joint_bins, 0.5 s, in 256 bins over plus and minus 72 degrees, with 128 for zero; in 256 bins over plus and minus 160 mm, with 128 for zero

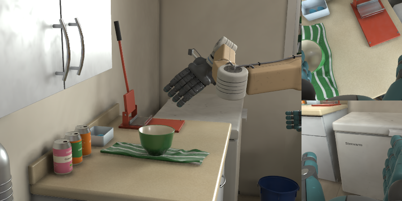R joints 28 35 26 122 -84 -26, 596 -353 850, 52 84 -13, 85 -53 -2, 156, tips 0 -96 181, 43 93 184, 14 93 184, -14 93 184, -43 93 184. L joints 14 84 127 -124 86 -27, 511 475 1144, 59 28 -76, 42 -91 0, 156, tips 0 115 168, 43 -112 171, 14 -112 171, -14 -112 171, -43 -112 171. Torso joints 552. Camera -901 1495 1521, 84 -50 -23, -51 -86 0

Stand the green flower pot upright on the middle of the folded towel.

done
